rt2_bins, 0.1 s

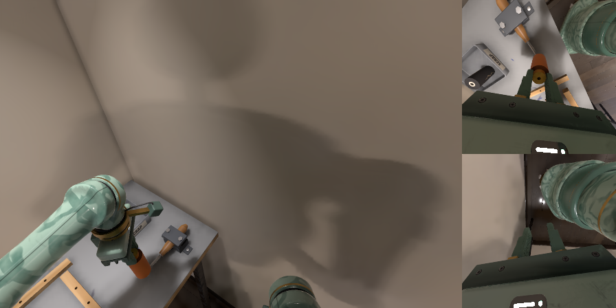R 213 -120 872, 1 0 -100, -94 34 -1, 33. L 368 209 991, 0 0 -100, -99 -12 0, 24. Base. Camera 112 -7 1518, 74 -6 -66, -8 -100 0

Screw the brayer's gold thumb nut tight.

0 128 128 128 128 128 128 180 128 128 128 128 128 127 169 128 128 128
